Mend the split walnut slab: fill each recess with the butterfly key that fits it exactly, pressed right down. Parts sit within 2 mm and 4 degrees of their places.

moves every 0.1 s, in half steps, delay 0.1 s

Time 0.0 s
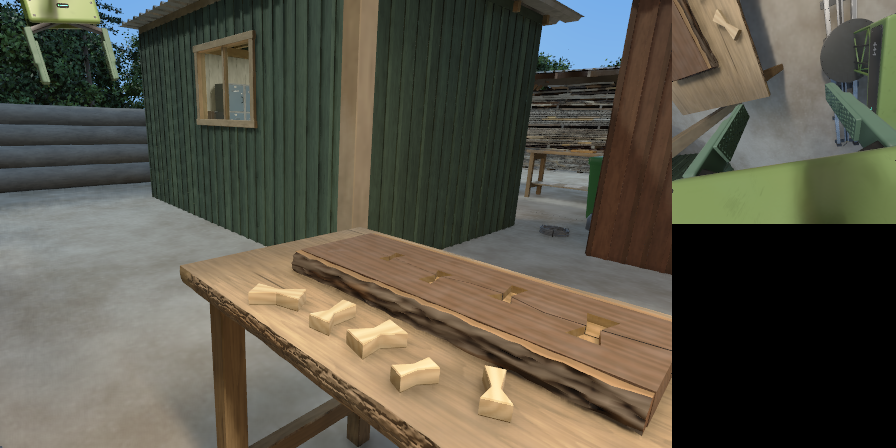C514 R380485453520598498425514435104e305339404

hold
B500497495
B500490482
B500481465
B501472451
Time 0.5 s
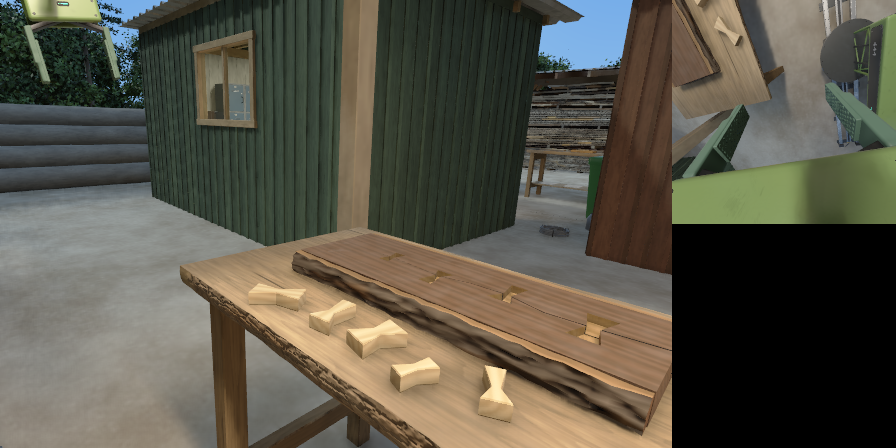C514 R384485448520598497423514438104e306339403

B502466441
B503463436
B506464436
B507469443
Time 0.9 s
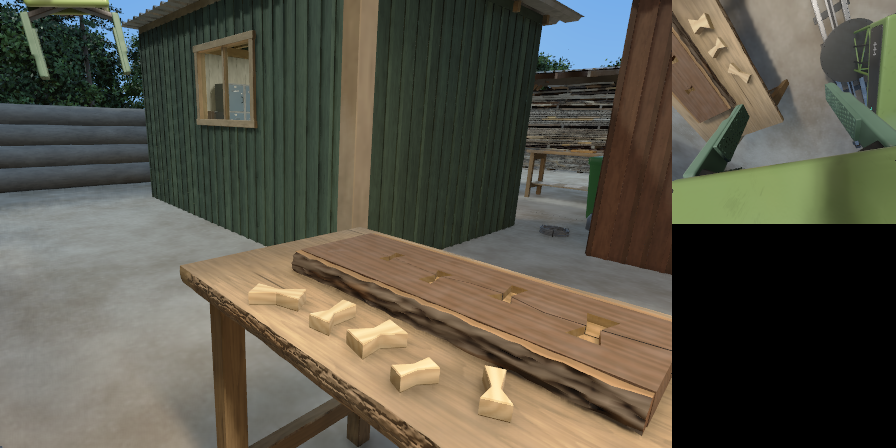C514 R403485419519598494413514453104e317339391

B506475454
B505484469
B502493485
hold
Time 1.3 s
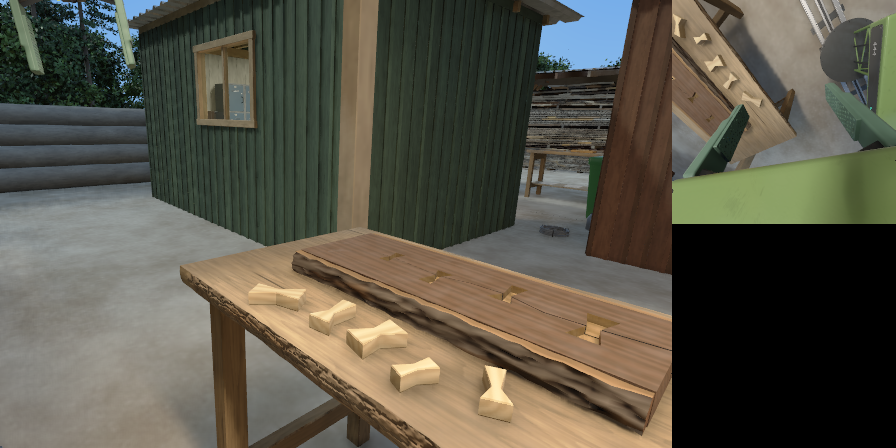C514 R414485399518598492408514465104e326339380

hold
hold
hold
hold
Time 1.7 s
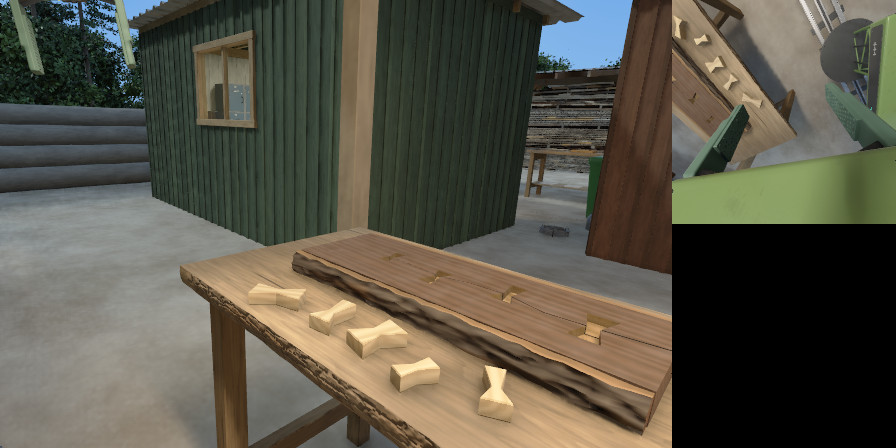C514 R413485400518598492408514464104e326339380

R511510499498500499480
R528522497496500499500
R552540493490502500500
R569552491487502497500
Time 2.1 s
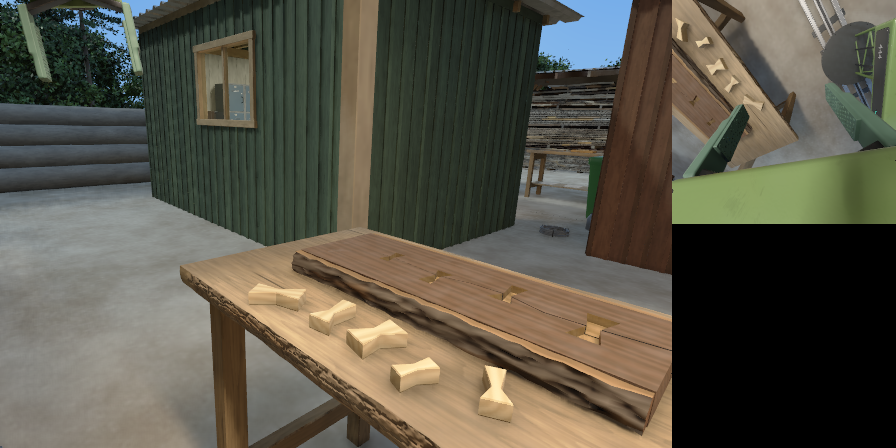C514 R419490399518598488407513464104e337340384

R579560491485500496500
R578562488485500496500
R581562488485502496500
R584564487484502495500
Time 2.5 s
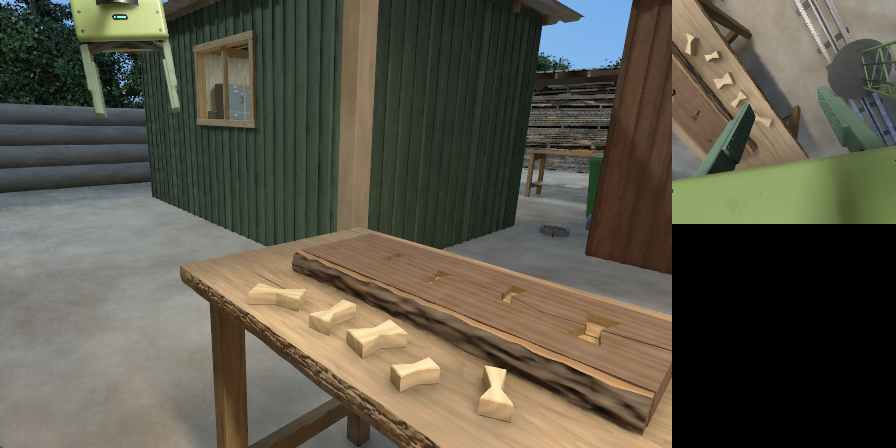C514 R434502397520596478408511464084e359342391

R584564487484500495500
R584564487484500495500
R584562487484502495500
R584562487484502495500
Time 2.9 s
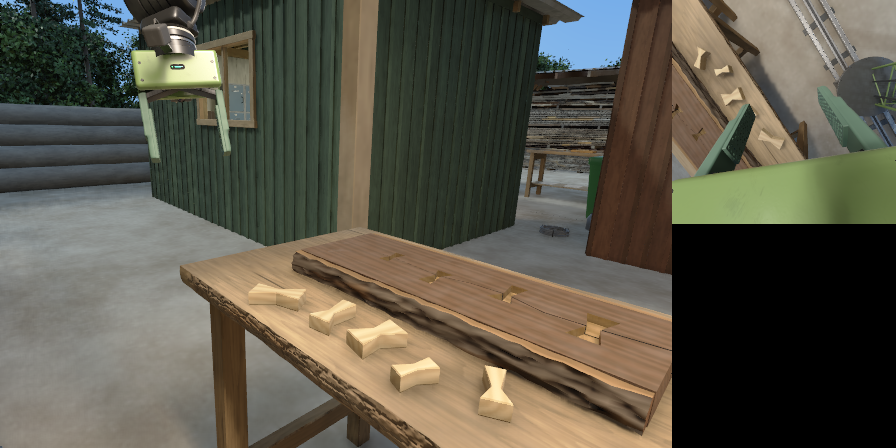C514 R453516394522592467407509463084e389352400

R586562489484502495500
R584562487484502495500
R586564489482500496500
R586562489484500495500
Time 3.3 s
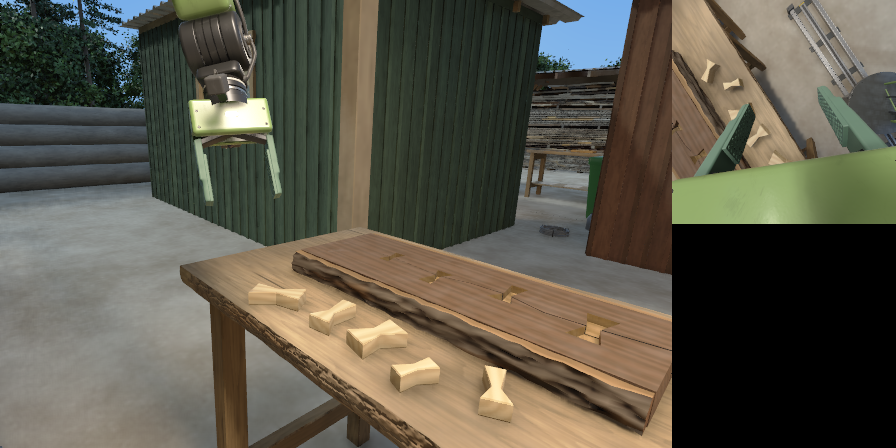C514 R474532390524586454407506463084e421369408

R586562489484502495500
R584562487484502495500
R584562487484500495500
R584560487484500495500
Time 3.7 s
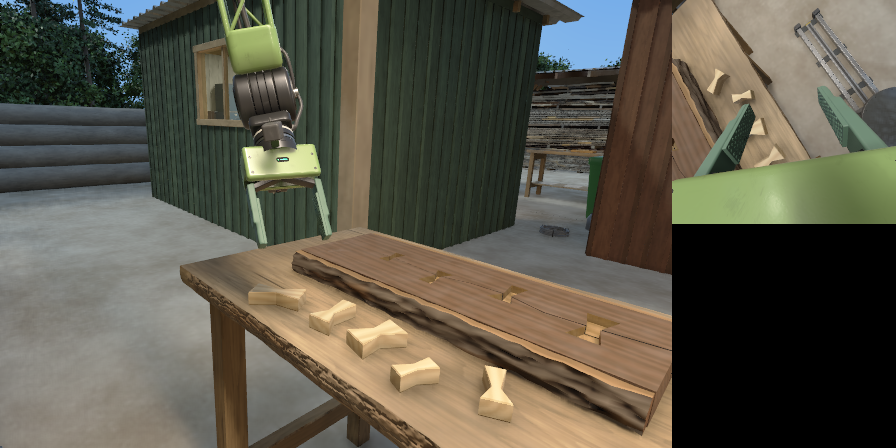C514 R490545388525580445407505464084e437382412

R584560487484502495500
R586562489484500498500
R586562489484500498500
R583560489484502495500
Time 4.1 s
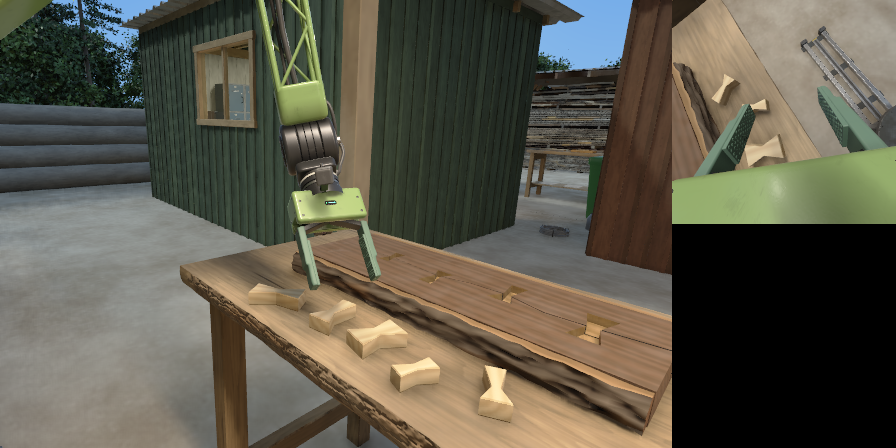C514 R509559385526572436407502464084e455400416

R584560490484502495500
R583558489484500495500
R571552490485500496500
R559542493488500496500
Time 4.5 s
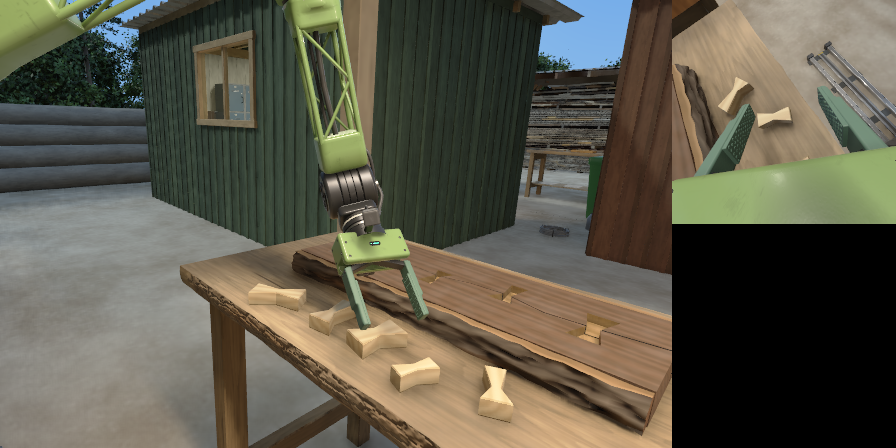C514 R528573382527563427406500465084e473425419

R542528495492500497500
R527516496496500499500
R514506498
hold
